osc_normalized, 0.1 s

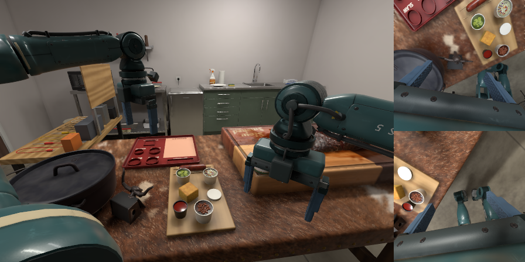R 409 80 189, 0 0 -100, 0 -100 0, 110. L 360 463 282, 0 0 -100, 0 -100 0, 110. Base. Camera 103 56 454, 73 56 -39, 61 -80 0

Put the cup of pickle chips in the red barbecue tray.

[0.000, 0.000, 0.000, 0.000, 0.000, 0.000, -1.00, 0.000, 0.000, 0.000, 0.000, 0.000, 0.000, -1.00, -0.018, 0.107, -0.048]
